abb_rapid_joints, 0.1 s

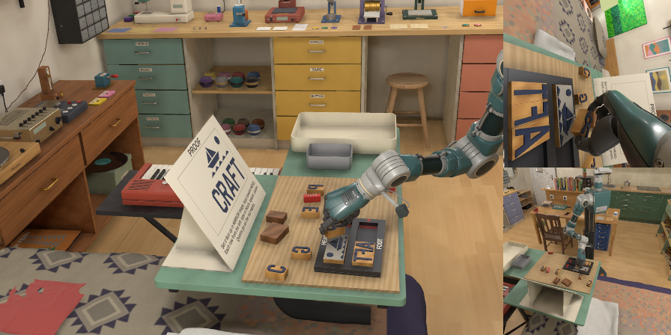R joints -13 26 9 116 -5 -69 1, 423 -408 936, -5 -51 -86, 99 -11 1, 29, tips 15 17 124, 15 77 125, 6 45 63, -10 42 56, -22 42 51. Torso joints 852. Base. Camera 1283 646 1762, -46 -78 -43, -84 53 -6
MoveAbsJ [-12.9,25.7,9.2,115.5,-5.2,-69.1,1.2], vmax, fine, tool0;
g_MoveTo 29.1;
Set_thumb [15.2,16.7,124.1];
Set_index [15.4,76.6,125.2];
Set_middle [6.5,44.8,62.8];
Set_ring [-10.5,42.2,56.0];
Set_little [-22.1,42.0,50.6];
Set_torso [851.8];
Set_base [0.0,0.0,0.0];

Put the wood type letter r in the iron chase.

MoveAbsJ [-9.4,15.7,7.4,117.1,-22.9,-83.5,11.1], vmax, fine, tool0;
g_MoveTo 13.9;
Set_thumb [16.1,37.3,120.1];
Set_index [17.4,56.7,121.2];
Set_middle [6.4,44.8,62.7];
Set_ring [-10.7,42.4,55.9];
Set_little [-21.6,42.0,50.4];
Set_base [-0.1,0.0,0.0];
